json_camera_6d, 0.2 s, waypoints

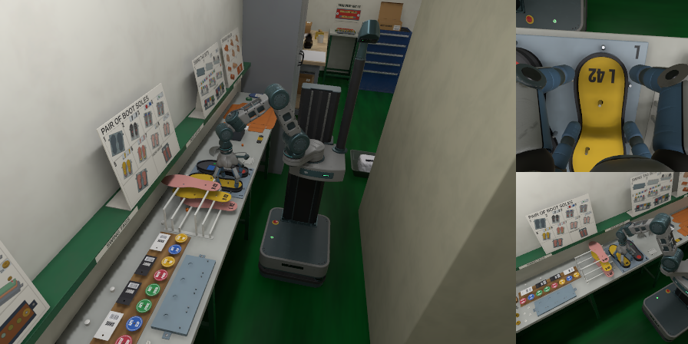R -143 37 1613, 5 84 55, -80 36 -48, 101, tips 0 -60 157, 60 0 158, 0 60 158, -59 0 158. Base. Camera 1855, 5 -82 -56
{"arm": {"position": [-0.143, 0.037, 1.613], "rotation": [0.599, 0.413, -0.686, -0.799, 0.359, -0.481], "gripper": 0.101, "thumb": [0.000, -0.060, 0.157], "index": [0.060, 0.000, 0.158], "middle": [0.000, 0.060, 0.158], "ring": [-0.059, 0.000, 0.158]}, "base": [0.000, 0.000, 0.000]}

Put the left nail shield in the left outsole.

{"arm": {"position": [-0.143, 0.037, 1.613], "rotation": [0.599, 0.413, -0.686, -0.799, 0.359, -0.482], "gripper": 0.107, "thumb": [0.000, -0.063, 0.157], "index": [0.064, 0.000, 0.158], "middle": [0.000, 0.063, 0.158], "ring": [-0.064, 0.000, 0.158]}, "base": [0.000, 0.000, 0.000]}
